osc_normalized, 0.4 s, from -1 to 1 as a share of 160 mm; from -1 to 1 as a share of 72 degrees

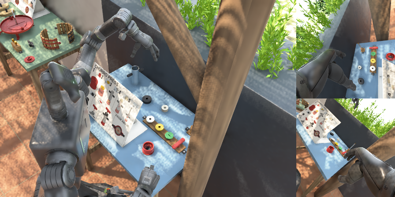R 331 -147 212, 9 31 -95, 32 89 32, 62, tips 15 8 125, 24 86 126, 6 86 125, -10 40 66, -21 39 59. L 328 402 443, 0 0 -100, -98 18 0, 96, tips 15 12 123, 23 -106 124, 6 -106 125, -10 -40 66, -21 -39 60. Base. Camera 298 -715 1352, 3 68 -74, 100 -3 2

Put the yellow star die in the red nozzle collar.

[0.141, 0.639, -0.184, -0.062, 0.017, 0.034, -0.30, 0.000, 0.000, 0.000, 0.000, 0.000, 0.000, 0.000, 0.000, 0.000, 0.000, 0.000, 0.000, 0.000, 0.000, 0.000, 0.005, 0.004, -0.002, 0.000, 0.000, 0.000, -1.00, 0.000, 0.000, 0.000, 0.000, 0.000, 0.000, 0.000, 0.000, 0.000, 0.000, 0.000, 0.000, 0.000, 0.000, 0.000, 0.000, 0.000, 0.000]
